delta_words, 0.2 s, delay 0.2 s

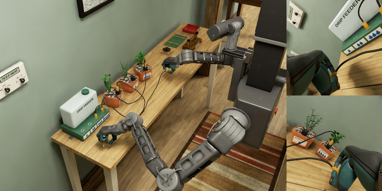R 140 1123 1645, -14 98 16, -68 -21 71, 2, tips 17 35 106, 18 58 108, 6 45 62, -10 44 55. L -224 1176 1070, -33 92 -20, 94 31 -14, 3, tips 19 -34 107, 18 -58 108, 7 -46 62, -10 -44 55. Base. Camera 1239, -1 63 78, 100 2 0

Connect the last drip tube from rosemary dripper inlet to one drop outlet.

R left 34 up 44 near 9 tipnear 7 cw 6 tipleft 12 close 2t502512494i503487492m500500500r500499499 L left 18 up 14 away 8 tipaway 14 ccw 10 tipleft 4 close 3t500487492i503513493m500500500 B500500500
